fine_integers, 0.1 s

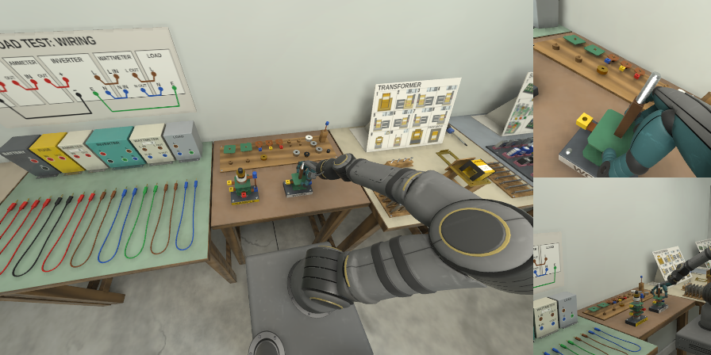R 407 -52 67, 0 40 -92, 100 -1 0, 32, tips 13 9 93, 13 70 93, 5 38 53. Base. Head -10 52. Camera 13 145 613, 61 -11 -79, -17 -99 0
40708,-5242,6657,-20101,-19869,-4132,3223,1343,880,9259,1323,6970,9280,511,3757,5259,0,0,0,-1733,9087

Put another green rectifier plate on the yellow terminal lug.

40656,-5235,5144,-20129,-19875,-4102,1708,1325,1401,9197,1381,6361,9136,512,3759,5250,-20,-4,0,-1735,9087
